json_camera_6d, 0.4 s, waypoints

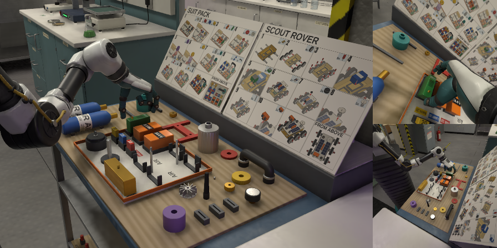R -148 -39 1210, 0 90 43, 84 -23 49, 80, tips 15 -1 124, 24 94 126, 6 95 126, -10 40 66, -21 39 59. Base. Camera 535, 0 -91 -42
{"arm": {"position": [-0.148, -0.039, 1.210], "rotation": [-0.540, -0.366, 0.758, 0.842, -0.233, 0.487], "gripper": 0.080, "thumb": [0.015, -0.001, 0.124], "index": [0.024, 0.094, 0.126], "middle": [0.006, 0.095, 0.126], "ring": [-0.010, 0.040, 0.066], "little": [-0.021, 0.039, 0.059]}, "base": [0.000, 0.000, 0.000]}

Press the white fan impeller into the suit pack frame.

{"arm": {"position": [-0.147, -0.049, 1.206], "rotation": [-0.541, -0.365, 0.758, 0.841, -0.233, 0.488], "gripper": 0.081, "thumb": [0.015, -0.001, 0.124], "index": [0.024, 0.094, 0.126], "middle": [0.006, 0.095, 0.126], "ring": [-0.010, 0.041, 0.065], "little": [-0.021, 0.039, 0.059]}, "base": [0.000, 0.000, 0.000]}
